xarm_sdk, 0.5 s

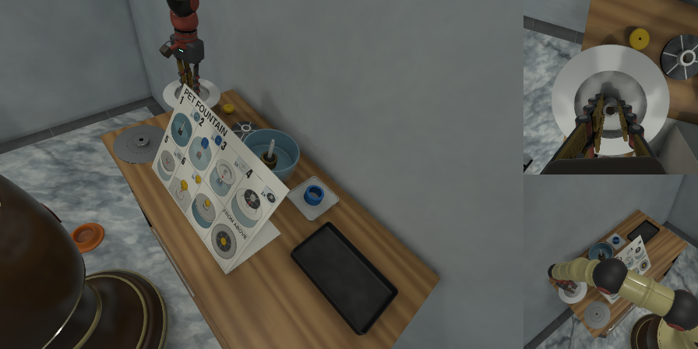R 737 54 133, -1 -1 -100, 0 -100 1, 22. Base. Camera 190 -510 687, 56 25 -79, 54 -83 12
arm.set_servo_cartesian([737.2, 53.7, 133.3, 179.5, 0.6, 0.0])
arm.set_gripper_position(142)
base.move(0.0, 0.0, 0.0)

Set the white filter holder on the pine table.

arm.set_servo_cartesian([726.5, 44.8, 36.4, 179.9, 0.4, 0.0])
arm.set_gripper_position(7)
base.move(0.3, 0.0, 0.0)
